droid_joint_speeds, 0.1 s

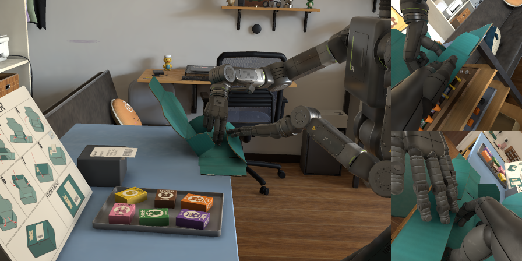R joints 56 27 -60 85 79 -66 -48, 485 -46 879, 13 2 -99, 1 100 2, 46, tips 15 17 125, 23 77 126, 6 78 125, -10 40 66, -22 39 60. L joints 4 19 -41 125 4 -58 16, 357 -3 847, 28 -18 -94, -77 54 -34, 29, tips 56 -104 74, 26 -140 101, 5 -156 98, -18 -150 91, -40 -123 85. Torso joints 324. Base. Camera 517 1486 1341, 2 -96 -27, -100 -3 3

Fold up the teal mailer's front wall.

[-0.01, -0.01, 0.00, -0.02, 0.00, 0.01, -0.02, 0.47, 0.000, 0.000, 0.000, 0.000, 0.000, 0.000, 0.000, 0.000, 0.000, 0.000, 0.000, 0.000, 0.000, 0.000, 0.000, 0.35, 0.32, -0.43, -0.03, -0.09, 0.04, 0.59, 0.71, 0.000, 0.000, 0.000, 0.000, 0.000, 0.000, -0.001, 0.001, 0.013, -0.001, 0.019, 0.025, 0.000, 0.000, 0.000, 0.008, 0.000, 0.000, 0.00]
